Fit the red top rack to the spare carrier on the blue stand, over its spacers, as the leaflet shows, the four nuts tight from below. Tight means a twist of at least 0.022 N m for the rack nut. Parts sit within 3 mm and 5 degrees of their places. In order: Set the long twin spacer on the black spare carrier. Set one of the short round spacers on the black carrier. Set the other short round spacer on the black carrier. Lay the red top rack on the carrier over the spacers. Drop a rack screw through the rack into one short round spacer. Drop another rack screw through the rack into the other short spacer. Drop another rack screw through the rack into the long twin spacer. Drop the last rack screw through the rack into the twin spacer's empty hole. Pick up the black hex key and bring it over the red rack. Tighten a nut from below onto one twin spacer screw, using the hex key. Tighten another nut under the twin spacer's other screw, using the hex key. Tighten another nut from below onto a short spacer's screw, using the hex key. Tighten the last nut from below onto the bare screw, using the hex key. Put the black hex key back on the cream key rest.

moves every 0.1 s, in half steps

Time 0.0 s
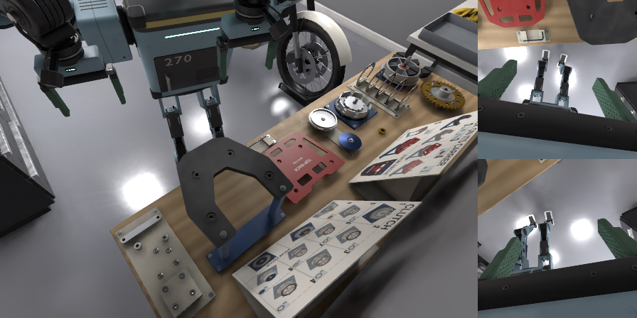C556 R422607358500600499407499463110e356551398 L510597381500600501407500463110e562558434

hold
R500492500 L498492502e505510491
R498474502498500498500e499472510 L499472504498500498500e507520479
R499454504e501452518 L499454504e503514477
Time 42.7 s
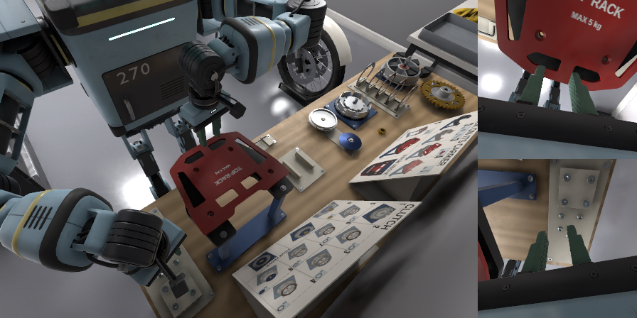C556 R467654282506600507443509419029e391604300 L489631357503600497434500425036e545579409

R510614484489506510500 L583494575501422504500
R508604487491504507500e528534512 L584496577501420504500e555494601
R505562491495502505500 L579502573500422502500e547496604
R499520496 L575508572500424502500e539504603
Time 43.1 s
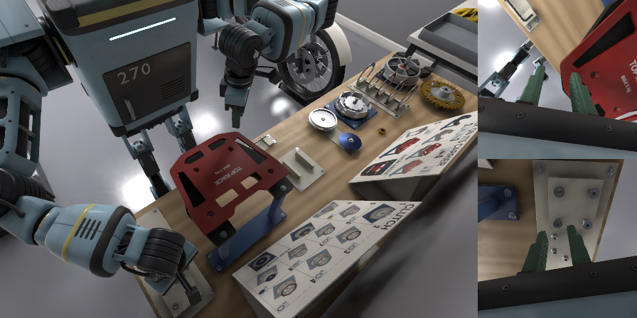C556 R469675279499600501440500420029e397612302 L508631374502600498488498401036e558579431

L566524567502432502500e530514595
L555542559502442502500
L544562550500454502500
L533582544500464502497
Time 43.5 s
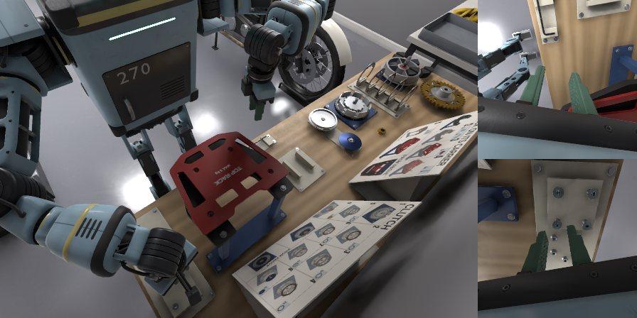C556 R469675279500600500440500420029e396612302 L520640387500600499533499406036e563584451

L524596539500472500500
L517606534500476500496
L515610534500478500500e499544533
L515610534500478500500
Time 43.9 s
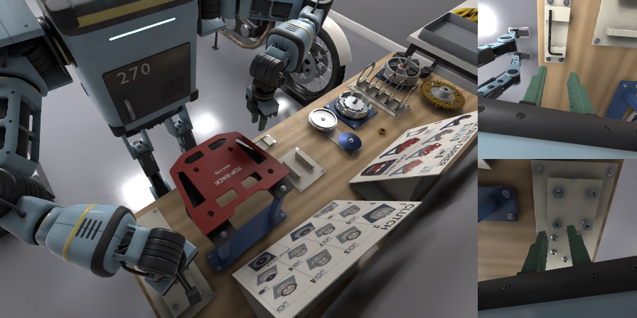C556 R469675279500600500440500420029e396612302 L524663395500600500551500414031e564595460

L515608534500480500500
L515600532500480500500
L509562521
hold
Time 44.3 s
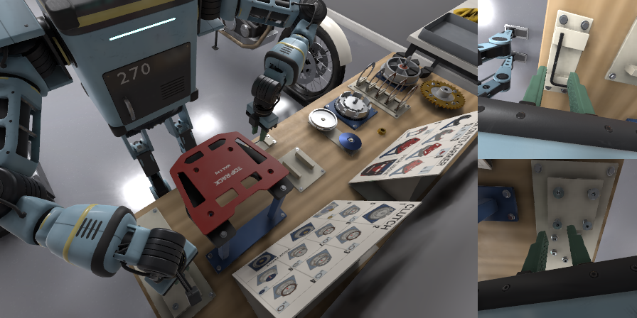C556 R469675279500600500440500420029e396612302 L527683402500600500562500422031e563604465

L500500500
hold
R500504500
R500522500
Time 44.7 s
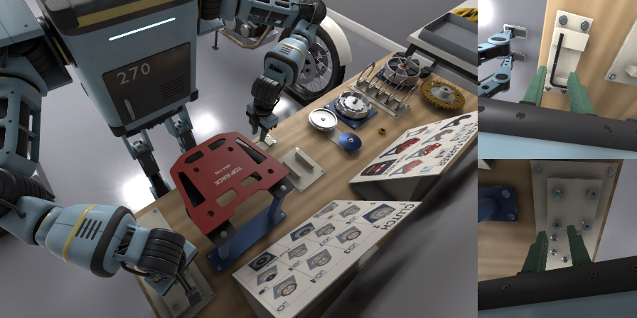C556 R469676279500600500440500420029e396612302 L527683402500600500562500422031e563603466

R500538500498500498500
R500540502
R500532500
R500518500
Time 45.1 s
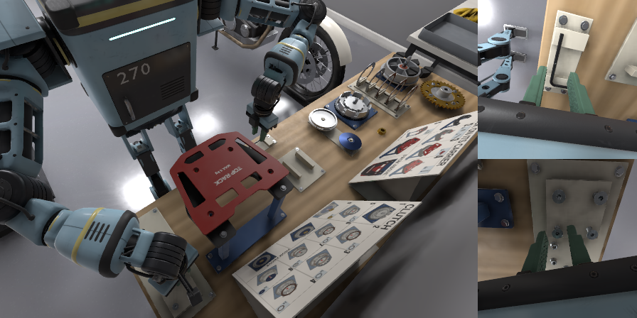C556 R469683279500600500440500420029e397616304 L527683402500600500562500421031e563604466

hold
hold
R498500500500502500471
hold
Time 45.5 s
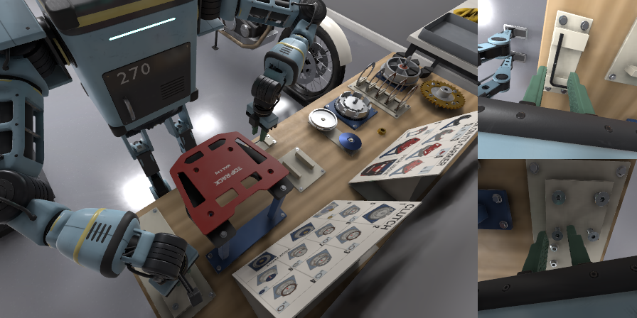C556 R469684279500600499439500420021e397616304 L527683402500600500562500421031e563603466

hold
hold
hold
hold
R500470500
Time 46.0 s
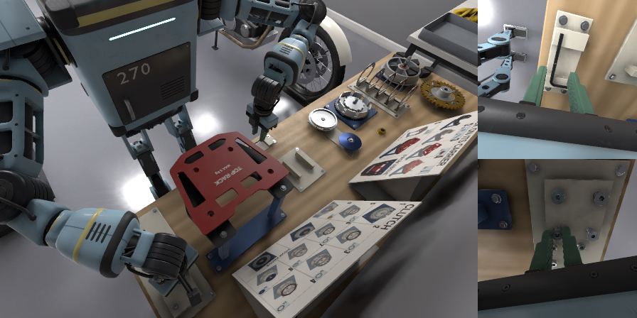C556 R468684279500600500439500421015e397616304 L527683402500600500562500421031e563603466

R500438498
R500406498500498500500
R496388501e492446485
R490374497500498502500e488438484
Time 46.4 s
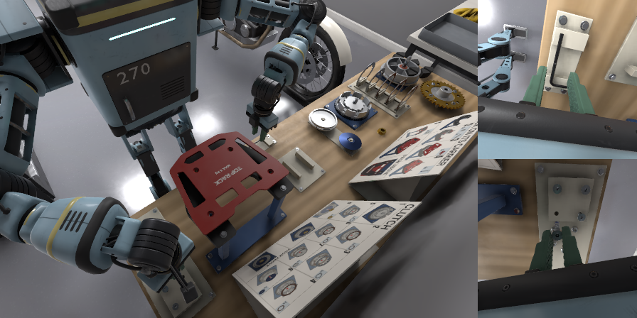C556 R468661279501600499440500420015e394608301 L527682402500600500562499421031e563603466

R485374496502496502500e488442488
R490382501502494502500e495448491
R500386512500494500500e503450495
R518410530500494500500e520460501
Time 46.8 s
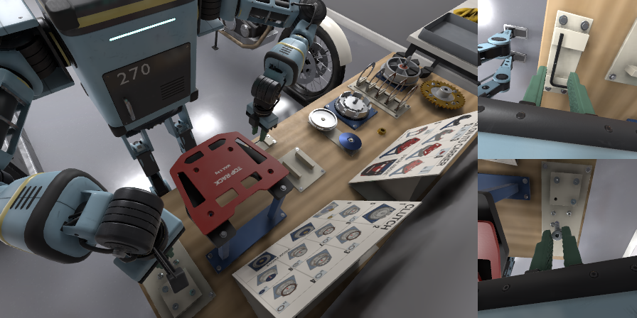C556 R467636281501600500443500418015e393596299 L527682402500600500562499422031e563604466

R537430547500496500500
R556452565500496502500 L500502500
R572466577e567470515
R579472584500496500500e572462520
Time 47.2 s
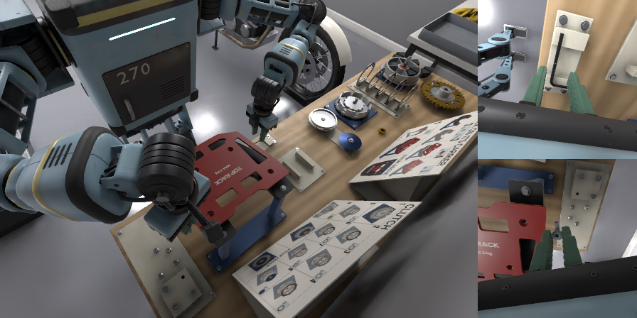C556 R480626296500600500446500416015e404589301 L527683402500600500562500421031e563604465

R574476580e570472524
R546488550
R514496516
hold
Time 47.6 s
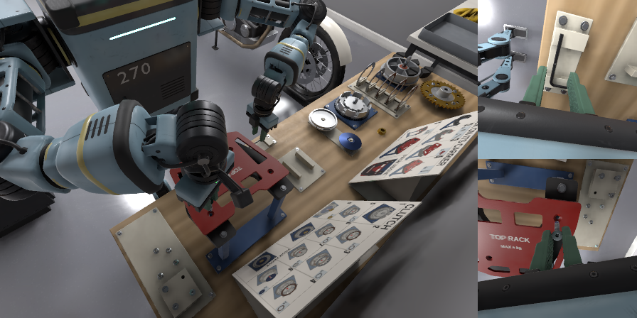C556 R489623305500600500446500416015e414585305 L527683402500600500562500421031e563603465

hold
hold
hold
R537500529
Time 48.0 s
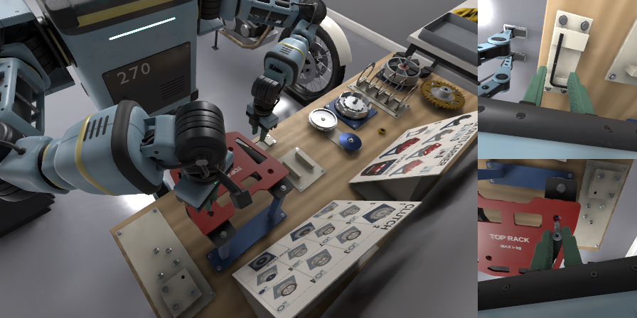C556 R489623305500600500446500416015e414585305 L527683402500600500562500421031e563603465

R573502556
R587502568
R587500568
R585498569
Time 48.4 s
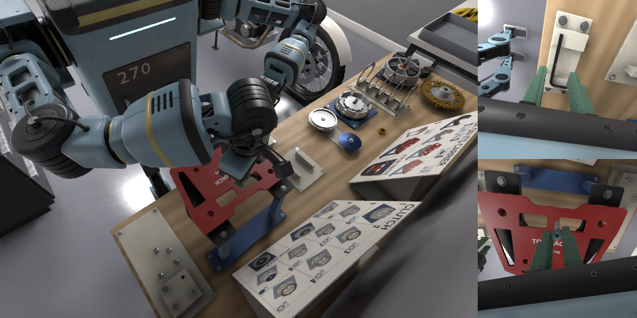C556 R509623320500600500446500416015e431585314 L527683402500600500562500421031e563603465

R582500567500498500500e581484569
R582500565e578482580
R580500561
R550498539
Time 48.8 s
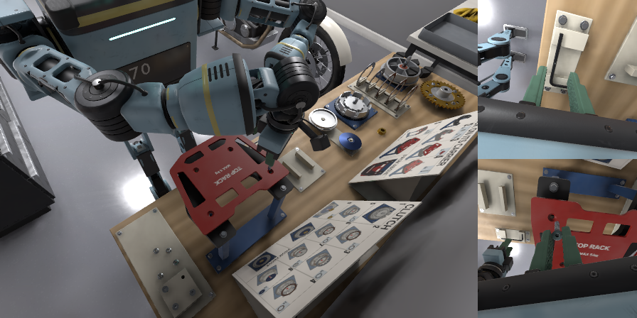C556 R526623334499600500447500415015e449582332 L527683402500600500562499421031e563603465

R514500512
hold
R497500496
R500502500
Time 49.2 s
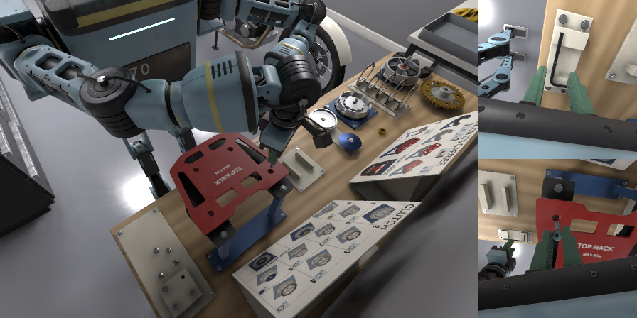C556 R526623334500600500447500415015e451582334 L527683402500600500562500421031e563604465

R500516502
R500530498
R497532496
R498526500
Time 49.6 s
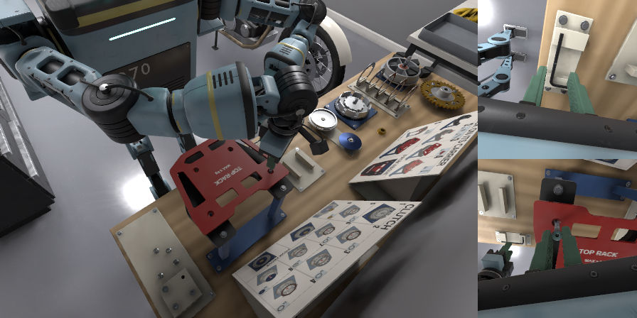C556 R526629334500600500447500415015e450585333 L527683402500600500562500421031e563604465

R500520502
R500516502
R500510500
hold
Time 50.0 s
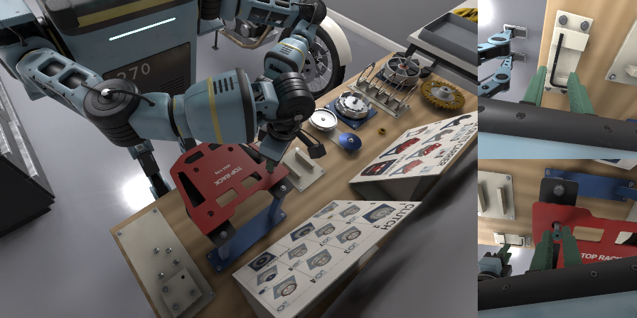C556 R526632334500600500447500415015e450587333 L527683402500600500562500421031e563604465

hold
R500500500
R500502500
R502516500
R502528502
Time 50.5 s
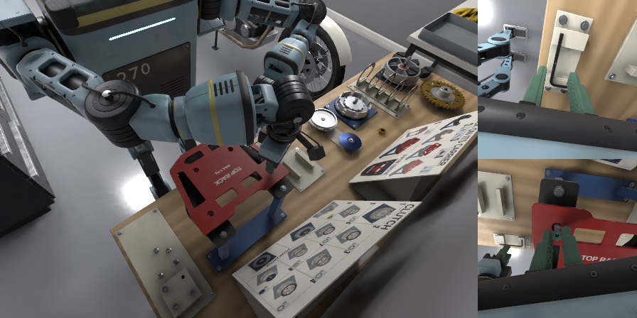C556 R526634334500600500447500415015e450587333 L527683402500600500562500421031e563603465

R504532501
R504526501
R502516502
hold
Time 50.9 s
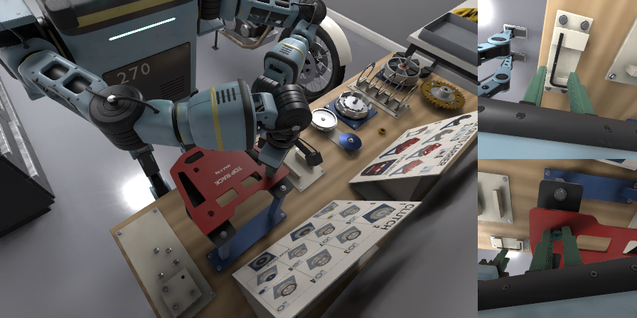C556 R526639334500600500447500415015e450590334 L527683402500600500562500421031e563604465

hold
hold
R502500502
R505500503
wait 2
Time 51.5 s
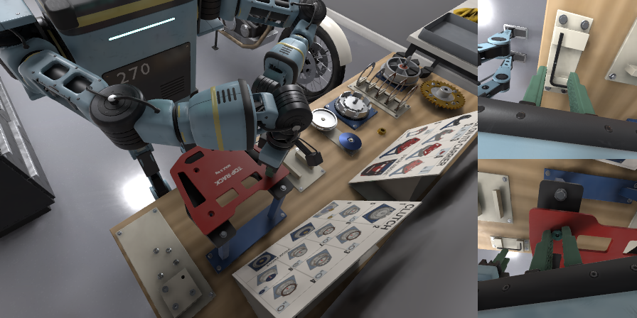C556 R527639334499600500447499415015e451590334 L527683402500600500562500421031e563604465

hold
R502500502
R500500500502500498513
hold
hold
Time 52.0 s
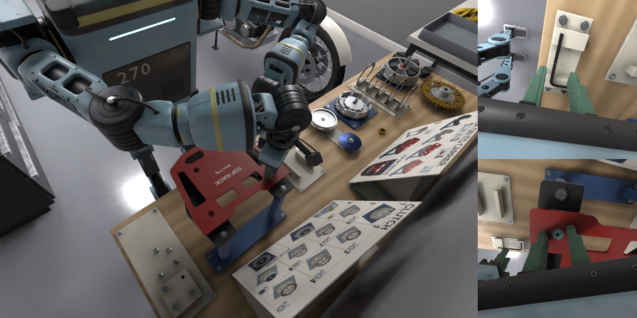C556 R527639334500600500447500415028e450591333 L527683402500600500562500421031e563604465

hold
R500500500
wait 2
R495470497
R486444488
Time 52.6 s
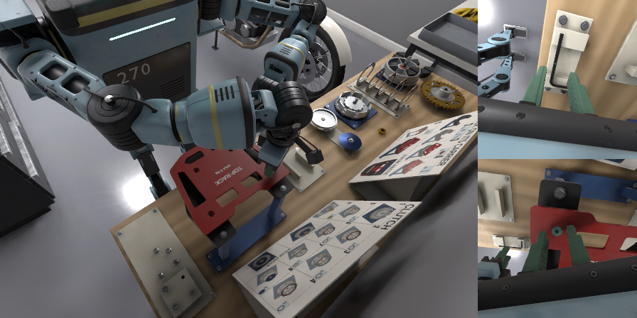C556 R526634334500600500447500415028e450590333 L527683402500600500562500421031e563604465

R458450460e463472453
R428478434e432488423
R411490416500502500500e415500413
R404494411e410506422
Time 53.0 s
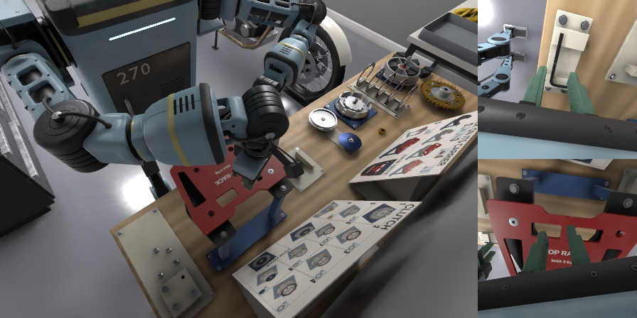C556 R510629319501600500446500416028e437586319 L527683402500600500562500421031e563604465

R402496411500502502500e407506432
R405494413500502502503e407502443
R407498412500502502500e408504453
R407498412500502500500e409504460
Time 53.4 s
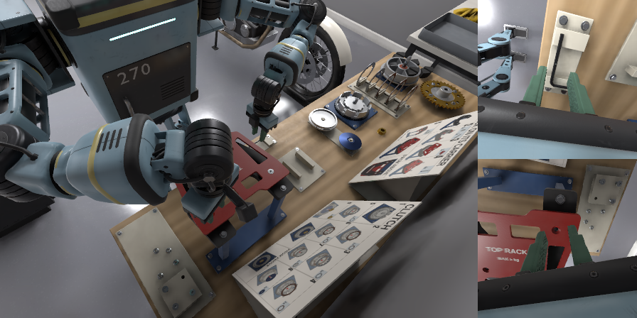C556 R489628299500600500445500416031e416587305 L527683402500600500562500421031e563604465

R412504420500502500500e415506470
R418522425e424512479
R432544435500502502500
R444564447500504500500
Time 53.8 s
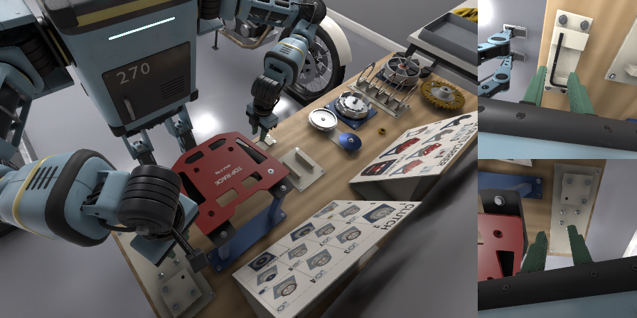C556 R472635284500600500444500417031e399590300 L527683402500600500562499421031e563603466

R455588456500504500500
R464602463500504500500
R469610468500504500500
R471612470500504500500e480542503
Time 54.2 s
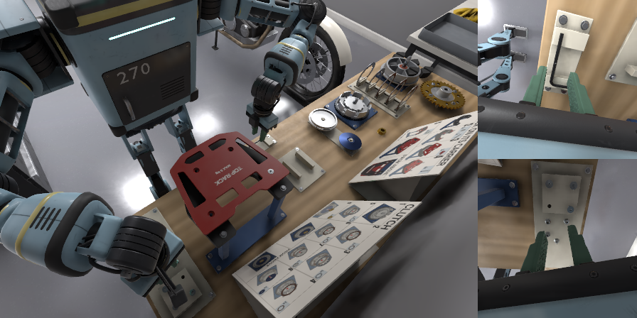C556 R463658276500600500442500419031e391601299 L527683402500600500562500421031e563603465

R471612470498504500500
R474604473498504500500
R484564484
R495520495
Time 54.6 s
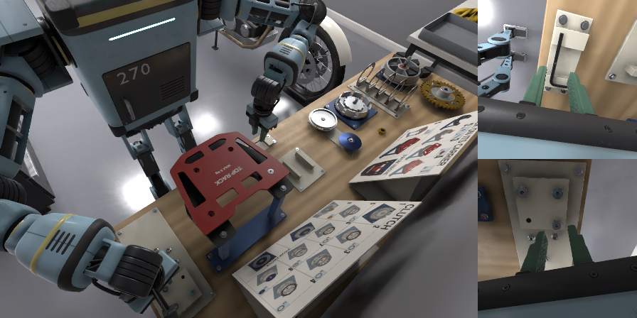C556 R459675271500600500440500420031e389609301 L527683402500600500562500421031e563604465

hold
hold
R500520500
R500540502502500500500
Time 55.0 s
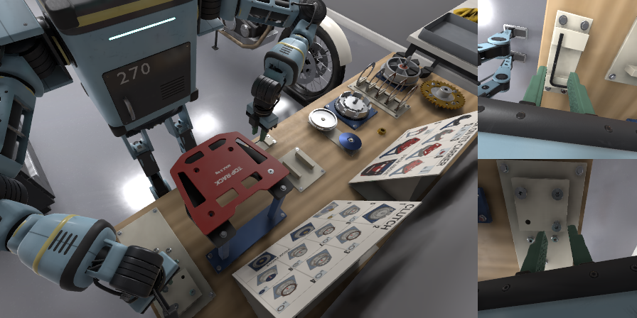C556 R459679271500600500440500420031e389610301 L527683402500600500562499421031e563603465

R500542502
R500530500
R500516500
hold
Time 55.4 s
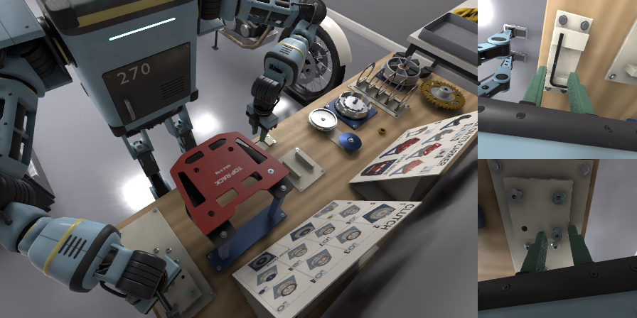C556 R459684271500600500440500420031e391613302 L527683402500600500562500421031e563604465

hold
R500500500500500500469
hold
hold
hold
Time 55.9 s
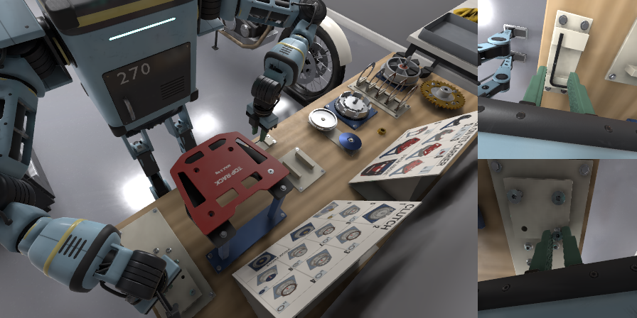C556 R459684271500600500440500420015e391613302 L527683402500600500562500421031e563603465

hold
hold
R500472500
R500438500
R502404502e488452488
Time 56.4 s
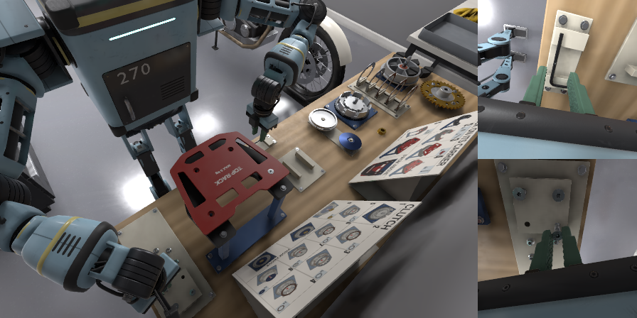C556 R459677271500600500440500420015e389610301 L527683402500600500562500421031e563603465

R507386507e492444487
R519376518500498500500e503444492
R528376528500496500500e516448496
R535374533500496500500e526446498
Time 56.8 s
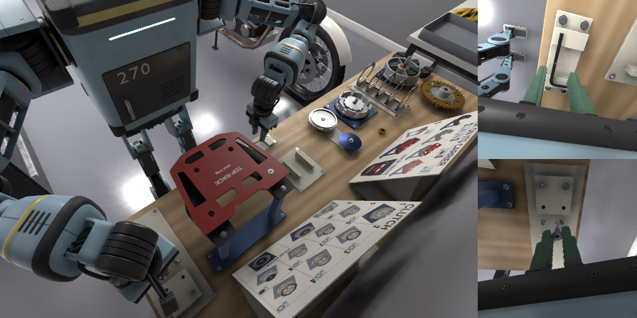C556 R463651275501600500441500419015e389598299 L527682402500600500562499422031e563603465

R536380537500496502500e534448499
R540392543500494502500e541450502
R546406550e546454508
R554434563500496500500
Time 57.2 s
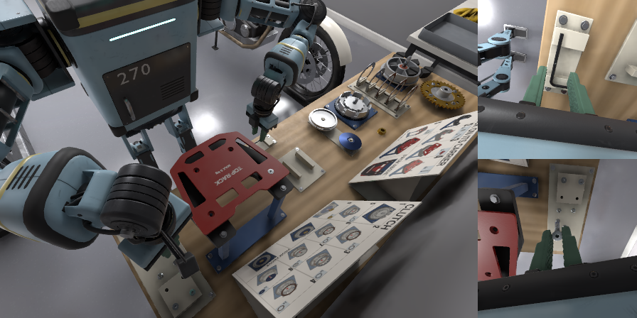C556 R472627285500600500444500417015e398587300 L527683402500600500562500421031e563604465

R563464576500494500500
R571492585
R571504585500496500500
R544506554
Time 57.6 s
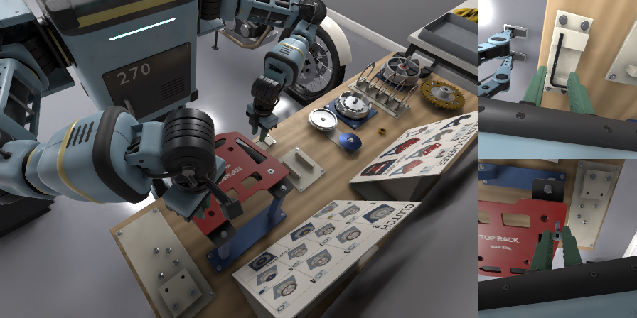C556 R487623303500600499447499415015e412585304 L527683402500600500562500421031e563604465

R515502518
hold
R498502498
R500504500
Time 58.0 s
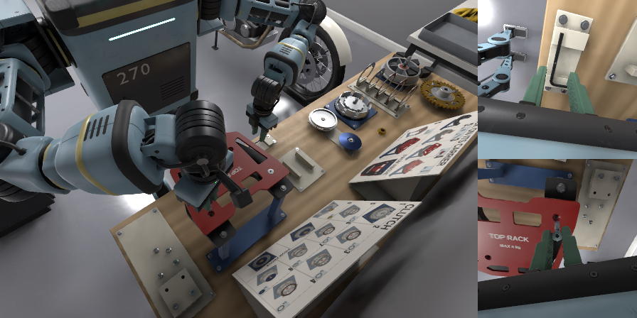C556 R489623305500600500447500415015e414586305 L527683402500600500562500421031e563604465

R502516500502500502500
R502530498
R502534498502500502500
R500526498e498506500
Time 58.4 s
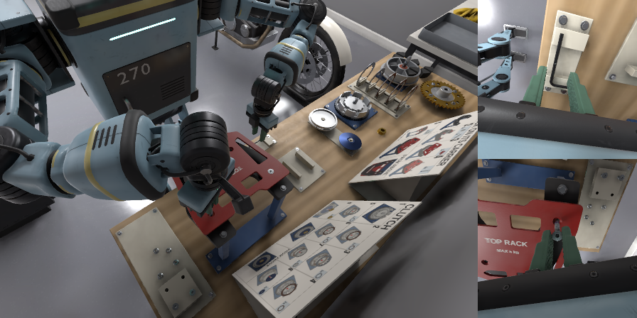C556 R489628305499600501447500415015e415588305 L527683402500600500562500421031e563604465

R500520500
R500514500
R500512500
hold
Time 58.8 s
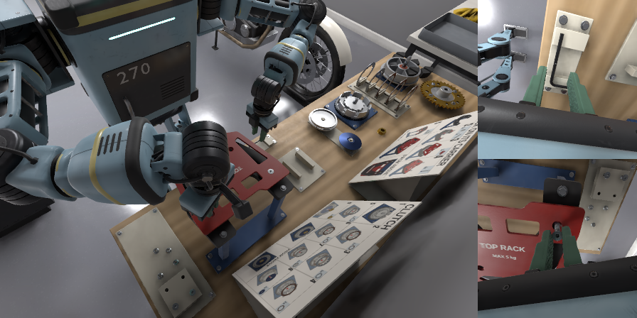C556 R489632305499600501447500415015e414589305 L527683402500600500562500421031e563603465

hold
hold
R500514500
R500530500
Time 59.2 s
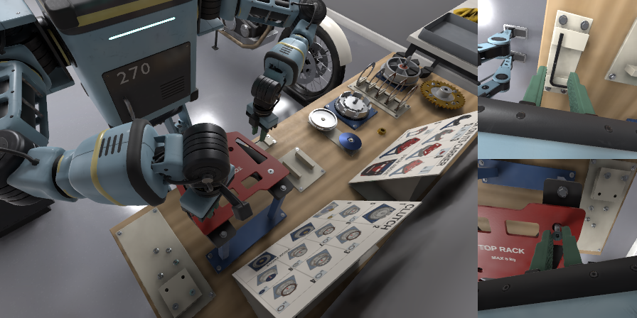C556 R489634305499600501447500415015e414590305 L527683402500600500562499421031e563603465

R500534500
R500526502
R500514502
R500506502500500500513
